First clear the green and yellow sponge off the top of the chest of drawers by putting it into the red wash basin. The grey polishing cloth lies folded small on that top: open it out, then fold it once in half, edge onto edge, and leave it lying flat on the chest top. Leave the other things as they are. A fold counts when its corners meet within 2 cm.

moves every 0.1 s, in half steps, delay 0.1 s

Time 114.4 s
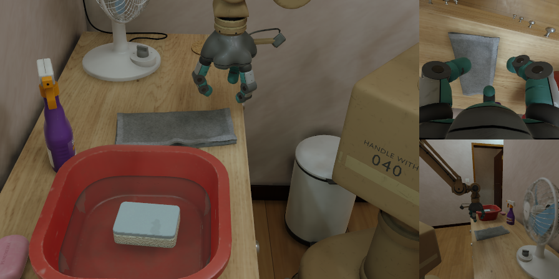C538 R511625454500600500465501406060t500460619i535520620m465520620e589506458

R500500500
hold
hold
hold
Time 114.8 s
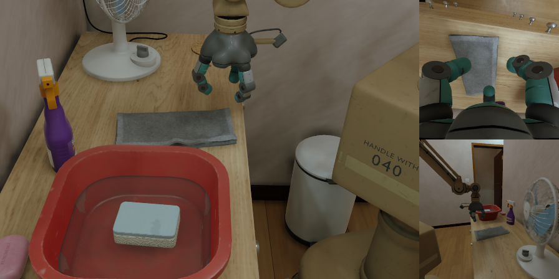C538 R511625454500600500462501407060t500460619i535520620m465520620e589506458

hold
hold
hold
hold
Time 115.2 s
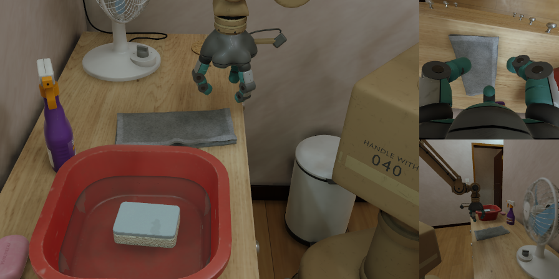C538 R511625454500600500463501407060t500460619i535520620m465520620e589506458

hold
hold
hold
hold
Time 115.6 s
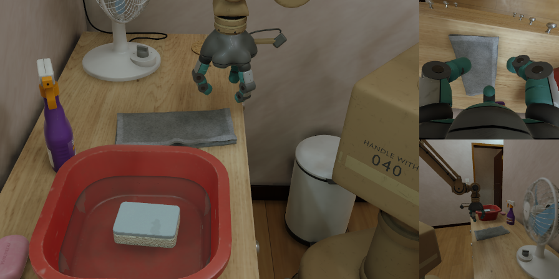C538 R511625454500600500463501407060t500460619i535520620m465520620e589506458

hold
hold
hold
hold
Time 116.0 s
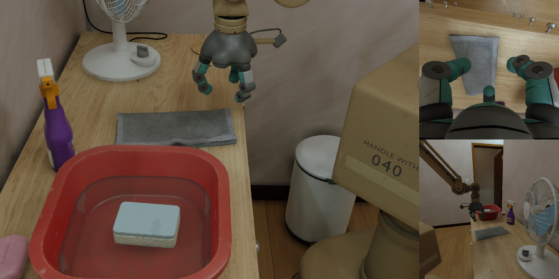C538 R511625454500600500463501407060t500460619i535520620m465520620e589506458

done
